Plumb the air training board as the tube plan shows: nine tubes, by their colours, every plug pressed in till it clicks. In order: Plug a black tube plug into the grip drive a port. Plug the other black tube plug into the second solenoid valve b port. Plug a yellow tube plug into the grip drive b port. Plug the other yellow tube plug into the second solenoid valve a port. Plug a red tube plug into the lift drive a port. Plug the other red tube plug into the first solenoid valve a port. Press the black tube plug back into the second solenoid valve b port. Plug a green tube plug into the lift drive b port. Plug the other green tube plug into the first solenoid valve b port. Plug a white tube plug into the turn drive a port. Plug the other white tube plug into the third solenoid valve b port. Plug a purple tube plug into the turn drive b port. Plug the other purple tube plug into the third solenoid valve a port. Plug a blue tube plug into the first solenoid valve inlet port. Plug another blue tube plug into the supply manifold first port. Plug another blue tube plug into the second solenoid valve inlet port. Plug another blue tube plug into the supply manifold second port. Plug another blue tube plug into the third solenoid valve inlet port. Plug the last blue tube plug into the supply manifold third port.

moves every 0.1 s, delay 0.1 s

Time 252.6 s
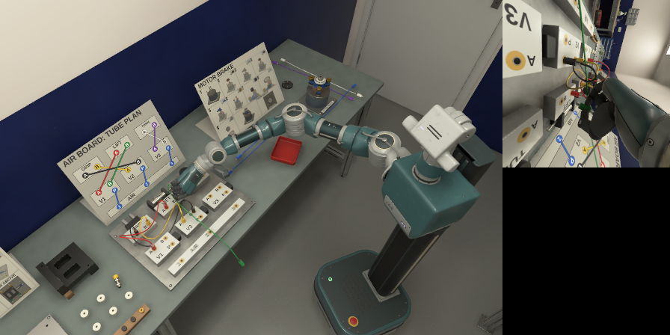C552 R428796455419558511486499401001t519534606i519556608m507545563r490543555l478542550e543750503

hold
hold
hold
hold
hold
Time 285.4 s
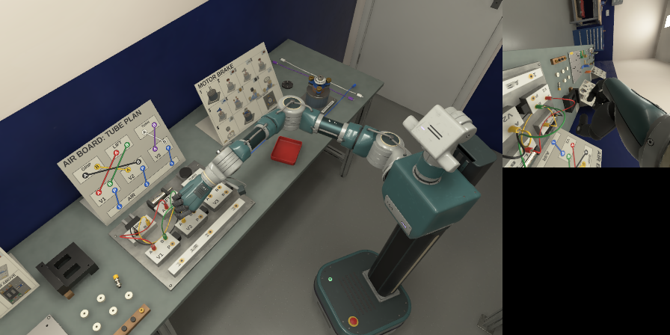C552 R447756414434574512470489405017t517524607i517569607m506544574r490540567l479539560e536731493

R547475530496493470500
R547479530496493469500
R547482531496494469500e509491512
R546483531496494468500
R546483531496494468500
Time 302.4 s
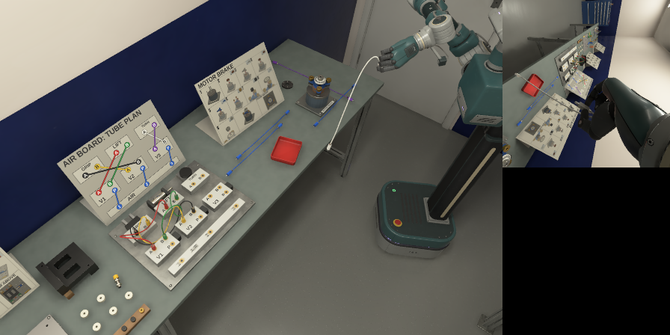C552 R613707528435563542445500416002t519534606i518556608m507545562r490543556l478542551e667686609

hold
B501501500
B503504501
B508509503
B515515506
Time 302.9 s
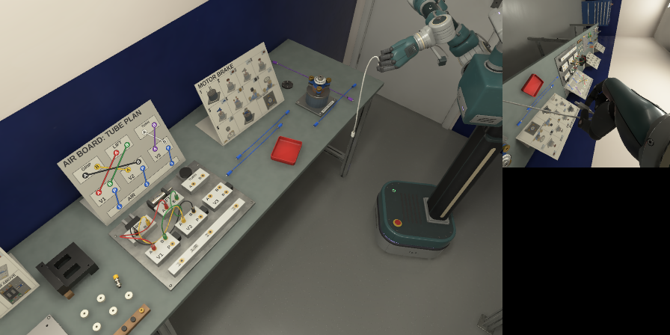C552 R612707528435563542445500416002t519534606i518556608m507545562r490543556l478542551e667686608

B521522509
R499501497501500500500 B526528511
R500500498 B531533513
B535538515
B539542516
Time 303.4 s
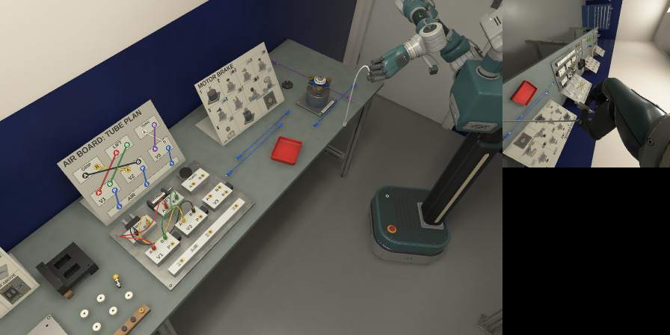C552 R600707513434563541448500414002t519534606i518556608m507545562r490543556l478542551e652686595

B542546517
B545549519
B547552520
B549553521
B550554521
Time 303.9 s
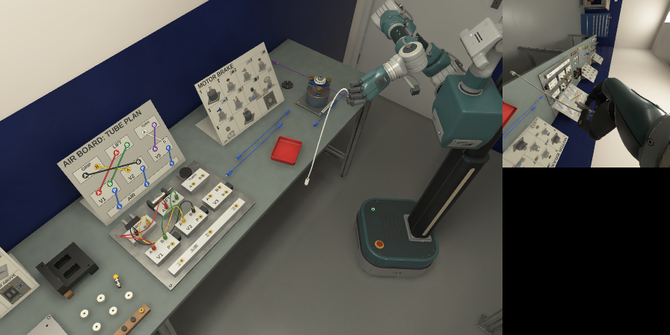C552 R577707483431563536454500411002t519534606i518556608m507545562r490543556l478542551e624686568

B550555521
B550555520
B549553520
B547551520
B544548519
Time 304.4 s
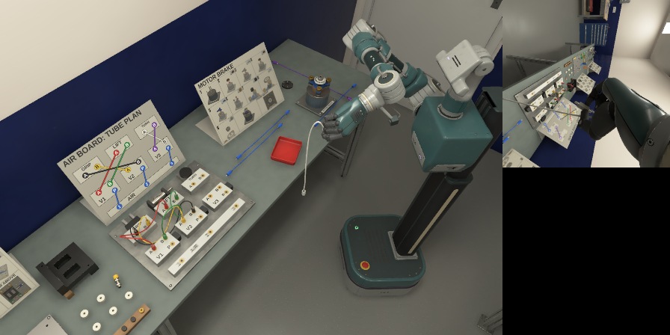C552 R553707445429563531460500408002t519534606i518556608m507545562r490543556l478542551e593686534

B541545517
B537540515
B533536514
B529531512
B524525510
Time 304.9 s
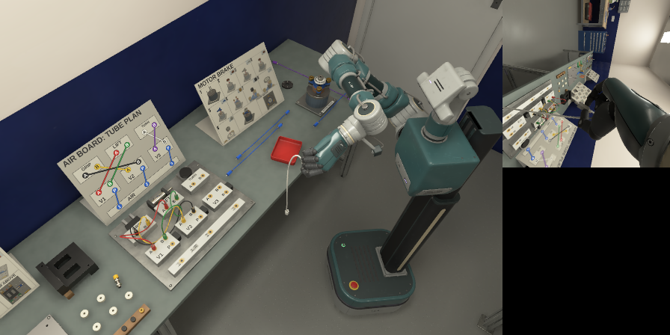C552 R536707414427563527466500406002t519534606i518556608m507545562r490543556l478542551e570686506

B518519507
B512513505
B507508503
hold
hold
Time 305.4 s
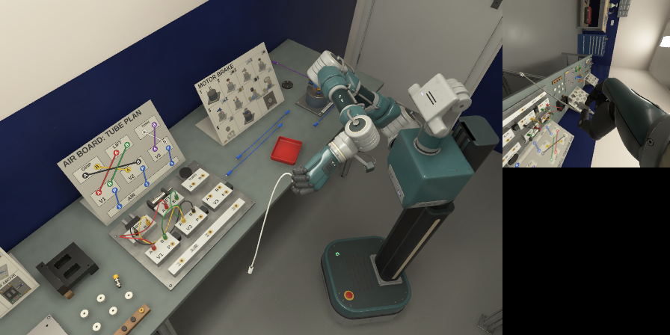C552 R529707401426563525469501405002t519534606i518556608m507545562r490543556l478542551e561686493

hold
hold
hold
hold
hold
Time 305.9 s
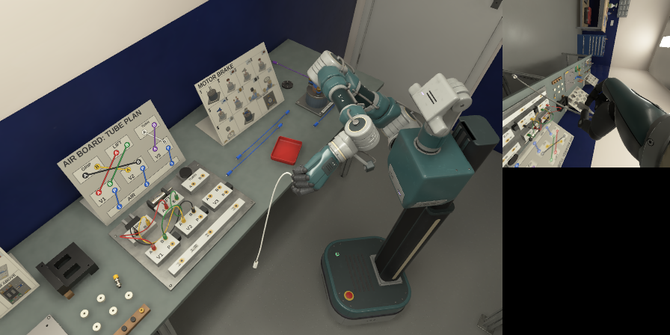C552 R529707401426563525469500405002t519534606i518556608m507545562r490543556l478542551e561686493

hold
hold
hold
hold
hold
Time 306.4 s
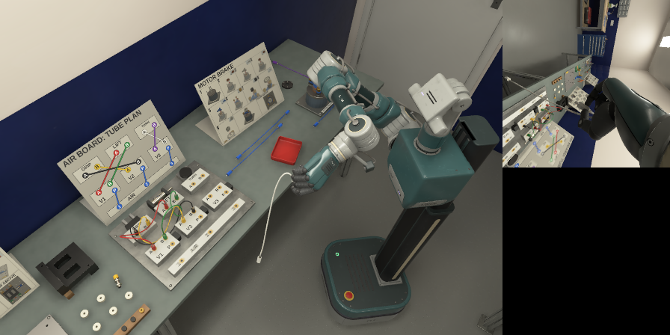C552 R529707401426563525469500405002t519534606i518556608m507545562r490543556l478542551e561686493

hold
Rt499504498i502493495m500500501
hold
hold
hold
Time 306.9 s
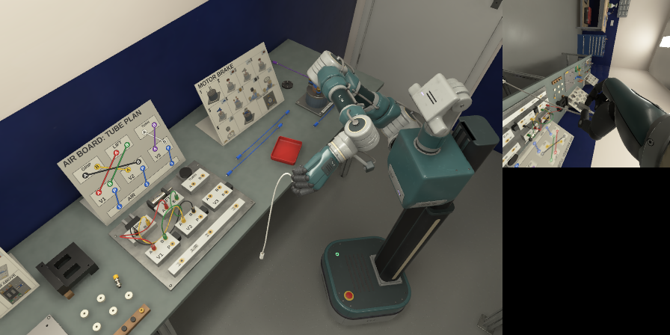C552 R529707401426563525469500405002t519534606i519556608m507545563r490543556l478542551e561686493

hold
hold
hold
hold
hold
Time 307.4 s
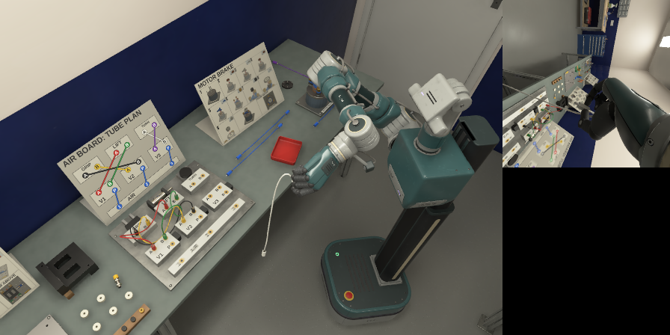C552 R529707401426563525469500405002t518534606i520556608m507545563r490543556l478542551e561686493

hold
hold
hold
hold
hold
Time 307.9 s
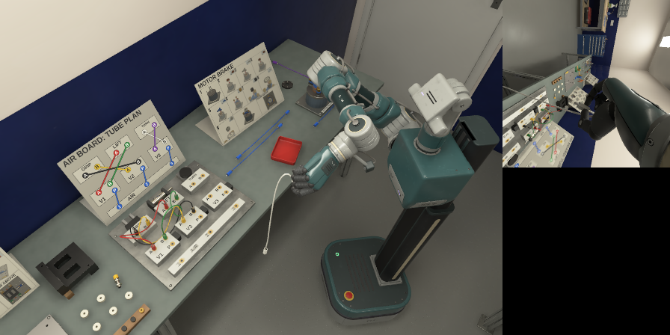C552 R529707401426563525469500405002t518534606i520556608m507545563r490543556l478542551e561686493

hold
hold
hold
hold
hold
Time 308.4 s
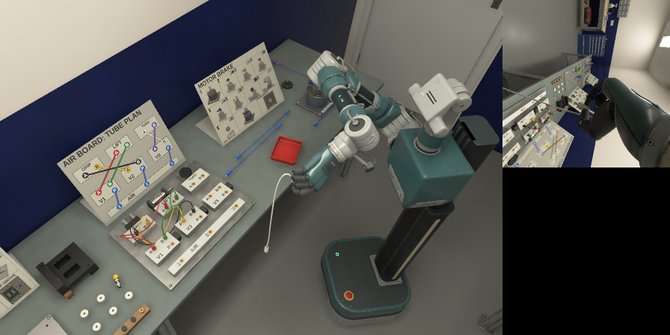C552 R529707401426563525469500405002t518534606i520556608m507545563r490543556l478542551e561686493

hold
hold
hold
hold
hold
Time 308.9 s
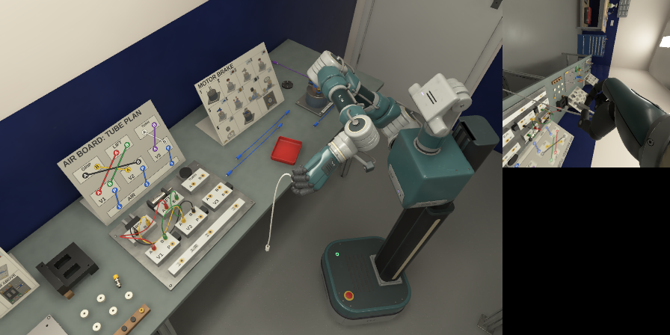C552 R529707401426563525469500405002t518534606i520556608m507545563r490543556l478542551e561686493

hold
R502513500500499501500
R501528501500498501500
R500543502501497501500
R500550502501497501500
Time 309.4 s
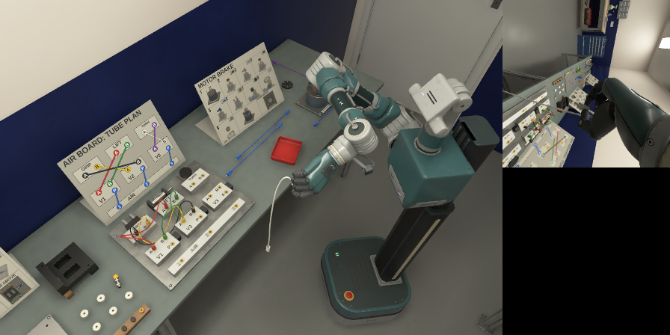C552 R529712402425562524470500405002t518534606i520556608m507545563r490543556l478542551e560688494

R501554502500496502500e488523507
R501555502500496502500e488524507
R501555503500496501500e488527506
R500556504501496501500e487531505
R497555506501496502500e488532507
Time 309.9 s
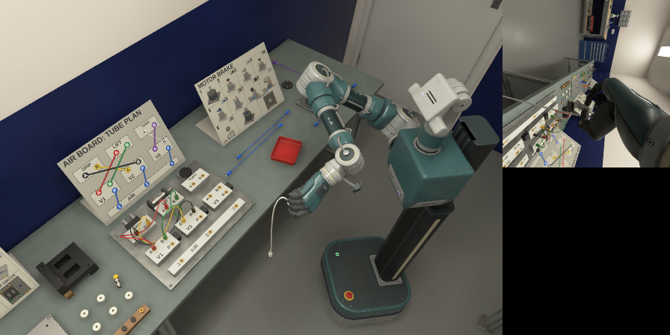C552 R529740403423560519476500403002t518534606i520556608m507545563r490543556l478542551e553701498

R493554508500496502500e490534511
R488551512500497501500e493534516
R483549517501497501500e496533521
R477543521501497501500e500529526
R471538525500497501500e504526531
